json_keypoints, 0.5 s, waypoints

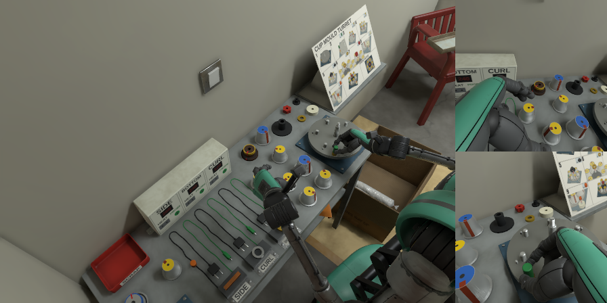R 447 -29 80, 43 54 -72, 81 -59 5, 5, tips 16 33 124, 16 61 125, 7 45 63, -10 43 56, -22 42 51. L 415 287 228, 16 -69 -71, -98 -22 -1, 77, tips 15 -2 125, 23 -92 127, 6 -97 125, -10 -40 66, -22 -39 59. Base. Camera 49 647 1000, 55 -30 -78, -58 -81 -10
{"right": {"points": [395.1, -93.9, 166.4, 436.9, -22.0, 79.0, 457.1, -36.8, 80.1], "thumb": [16.0, 32.8, 123.9], "index": [15.8, 60.8, 125.2], "middle": [6.7, 44.9, 63.0], "ring": [-10.0, 42.8, 55.9], "little": [-21.9, 42.0, 50.7]}, "left": {"points": [395.0, 369.3, 312.9, 367.0, 275.9, 227.6, 462.1, 297.1, 228.8], "thumb": [15.2, -2.1, 124.9], "index": [23.1, -92.5, 127.3], "middle": [6.1, -96.6, 125.5], "ring": [-10.2, -40.4, 66.1], "little": [-21.6, -39.2, 59.5]}, "base": [0.0, 0.0, 0.000]}

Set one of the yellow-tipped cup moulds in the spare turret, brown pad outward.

{"right": {"points": [395.3, -101.5, 193.4, 432.5, -26.4, 105.9, 460.2, -45.9, 107.5], "thumb": [15.4, 26.8, 123.9], "index": [14.8, 66.8, 125.2], "middle": [6.7, 43.4, 68.5], "ring": [-10.0, 42.3, 59.0], "little": [-22.0, 40.5, 54.3]}, "left": {"points": [386.6, 471.8, 277.6, 393.1, 378.8, 192.4, 462.5, 416.8, 192.9], "thumb": [15.2, -10.4, 124.4], "index": [23.6, -84.2, 125.4], "middle": [6.1, -83.6, 125.5], "ring": [-10.2, -40.5, 65.8], "little": [-21.4, -39.2, 59.4]}, "base": [-0.1, 0.0, 0.000]}
